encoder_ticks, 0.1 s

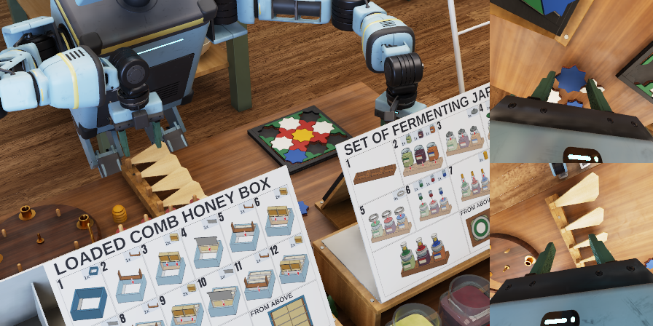R joints 142 37 -98 132 -74 83 100, 354 -124 130, 0 -1 -100, 14 99 -1, 64. L joints 119 55 -90 74 89 -89 -50, 588 436 45, 0 2 -100, -94 -35 0, 59. Torso joints 359. Base. Camera 1684 -549 1132, -70 36 -62, 50 86 -6
3664,2471,930,3545,1211,2990,3185,64,3401,2672,1019,2895,3057,1040,1480,59,359,0,0,2048

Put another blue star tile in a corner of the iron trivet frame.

3664,2471,930,3545,1211,2990,3185,64,3409,2730,1033,3044,3062,1019,1503,57,359,0,0,2048
